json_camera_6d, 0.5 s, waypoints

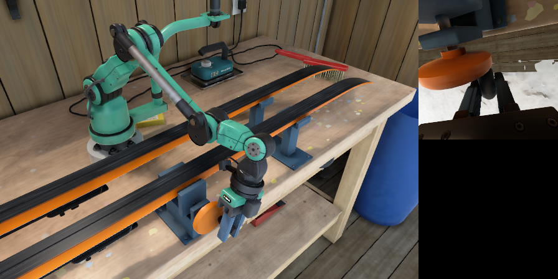R 36 170 590, -26 88 39, 73 -9 68, 18. Camera 551, 0 -80 -60
{"arm": {"position": [0.036, 0.170, 0.590], "rotation": [-0.638, -0.462, 0.616, 0.726, -0.093, 0.682], "gripper": 0.018}}

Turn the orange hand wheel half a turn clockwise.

{"arm": {"position": [0.018, 0.193, 0.589], "rotation": [-0.639, -0.460, 0.617, 0.680, 0.037, 0.732], "gripper": 0.013}}
